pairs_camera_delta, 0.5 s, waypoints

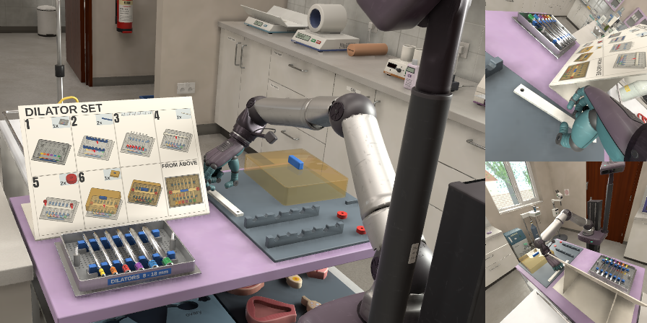R -61 77 1580, -9 93 36, -85 12 -51, 16, tips 17 25 106, 17 69 107, 6 43 74, -10 40 66, -22 39 60. Base. Camera 679, 8 -93 -36

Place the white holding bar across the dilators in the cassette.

position x=-6 y=+23 z=+7 rotation rx=+0.1 ry=+0.0 rz=+0.0 grip=+1 thumb thumb_x=+0 thumb_y=+0 thumb_z=+0 index index_x=+0 index_y=+0 index_z=+0 middle middle_x=+0 middle_y=+0 middle_z=+0 ring ring_x=-1 ring_y=+0 ring_z=+0 little little_x=+1 little_y=+0 little_z=+0 | base forward=+0 left=+0 turn_left=+0.0
